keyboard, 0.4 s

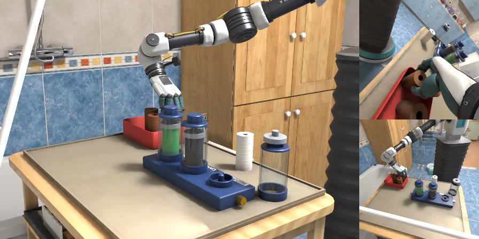R -28 346 1355, -2 100 0, 62 1 -78, 41, tips 16 18 124, 24 74 125, 6 73 125, -10 43 56, -22 42 51. Base. Camera 1244, 0 25 97, 100 0 0

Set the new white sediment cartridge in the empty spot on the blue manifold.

> z10 thumb -1 -3 0 index 0 4 0 middle 0 3 0 ring 0 -1 5 little 0 -2 5
